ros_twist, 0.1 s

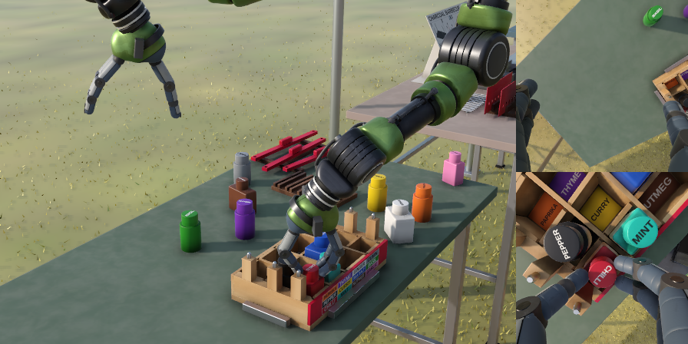R 418 100 881, 3 -16 -99, -95 -33 3, 26, tips 0 -23 145, 12 21 147, -12 21 146. L 737 89 1164, 17 -3 -99, -92 -36 -15, 126, tips 0 75 145, 12 -74 147, -12 -74 147. Base. Camera 310 1200 1529, 17 -91 -39, -98 -18 -1

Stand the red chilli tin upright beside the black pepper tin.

right_twist: {linear: {x: -0.045, y: -0.089, z: 0.093}, angular: {x: 0.06, y: 0.02, z: -0.22}}
right_gripper: {position: 0.044}
right_thumb: {thumb_x: 0.000, thumb_y: -0.033, thumb_z: 0.000}
right_index: {index_x: 0.000, index_y: 0.034, index_z: -0.005}
right_middle: {middle_x: 0.000, middle_y: 0.033, middle_z: 0.000}
left_twist: {linear: {x: 0.000, y: 0.000, z: 0.000}, angular: {x: 0.00, y: 0.00, z: 0.00}}
left_gripper: {position: 0.126}
left_thumb: {thumb_x: 0.000, thumb_y: 0.000, thumb_z: 0.000}
left_index: {index_x: 0.000, index_y: 0.000, index_z: 0.000}
left_middle: {middle_x: 0.000, middle_y: 0.000, middle_z: 0.000}
cmd_vel: {linear: {x: 0.000, y: 0.000}, angular: {z: 0.00}}
